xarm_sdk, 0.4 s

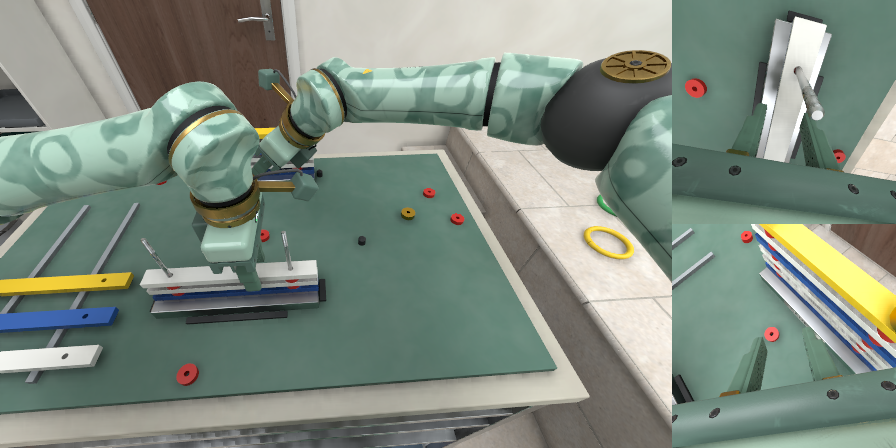R 635 98 109, 34 58 -74, 87 -49 1, 41. L 419 95 81, 1 0 -100, -100 0 -1, 38. Base. Head -4 46. Camera 175 -5 425, 69 -5 -73, -7 -100 0
right.set_servo_cartesian([635.4, 98.5, 108.7, 179.1, -42.4, 61.1])
right.set_gripper_position(313)
left.set_servo_cartesian([419.3, 95.3, 81.0, -179.5, -0.2, -90.1])
left.set_gripper_position(295)
base.move(0.0, 0.0, 0.0)
head.move(-3.8, 46.5)

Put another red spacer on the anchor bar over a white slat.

right.set_servo_cartesian([634.6, 104.6, 104.9, 179.1, -42.4, 61.1])
right.set_gripper_position(337)
left.set_servo_cartesian([423.0, 98.3, 111.0, -179.0, -0.7, -88.1])
base.move(-0.1, 0.1, 0.0)
